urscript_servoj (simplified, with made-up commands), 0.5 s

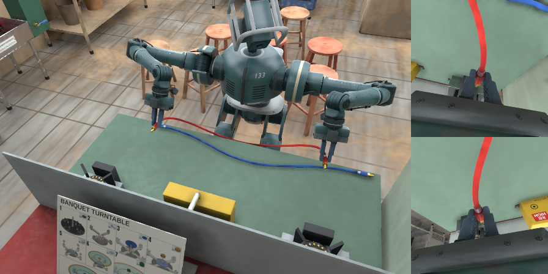R joints 135 68 -114 126 -90 82 -121, 429 -286 166, 45 -4 -89, 7 100 -1, 16. L joints -9 94 34 126 -91 88 -136, 393 380 163, 44 5 -90, -12 99 0, 16. Torso joints 252. Base. Camera 1233 281 1033, -65 -28 -71, -36 93 -4
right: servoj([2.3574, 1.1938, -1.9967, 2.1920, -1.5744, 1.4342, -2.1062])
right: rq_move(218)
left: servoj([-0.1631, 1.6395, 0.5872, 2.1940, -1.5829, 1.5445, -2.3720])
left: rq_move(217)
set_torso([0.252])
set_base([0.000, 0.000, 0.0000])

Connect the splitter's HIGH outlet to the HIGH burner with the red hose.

right: servoj([2.1797, 0.8167, -1.9746, 2.0903, -1.6406, 1.2585, -1.8815])
right: rq_move(255)
left: servoj([-0.3354, 1.7858, 0.5107, 2.0585, -1.5811, 1.2412, -2.4936])
left: rq_move(254)
set_base([0.000, 0.000, -0.0001])
